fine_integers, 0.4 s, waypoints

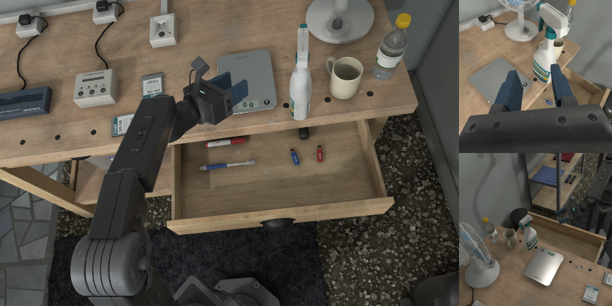R 467 235 420, 95 -9 -30, -2 -97 24, 43. Camera 182 -128 1068, 22 37 -90, 65 -75 -15
46710,23460,41988,23759,1889,17135,4297

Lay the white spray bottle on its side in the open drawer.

53481,23789,39573,20987,-2860,15870,4297
